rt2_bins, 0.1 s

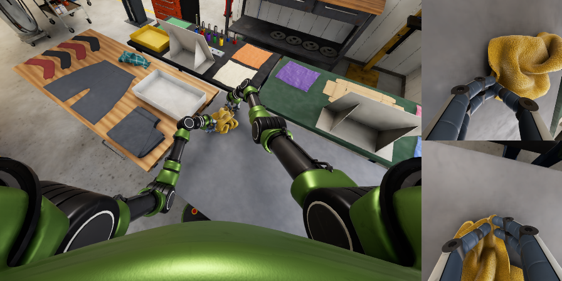R 764 -147 819, 12 -5 -99, -29 -96 1, 3, tips 0 -10 145, 12 9 147, -12 11 146. L 597 -13 832, 24 -37 -90, 50 -75 44, 0, tips 0 6 146, 12 -2 147, -12 -1 147. Base. Head 0 62. Camera 98 0 1609, 47 0 -88, 0 -100 0

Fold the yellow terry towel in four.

0 128 128 128 128 128 128 255 128 129 128 128 126 128 128 128 128 128 128 128 128 128 128 255 128 128 128 128 128 128 128 128 128 128 128 128 128 128
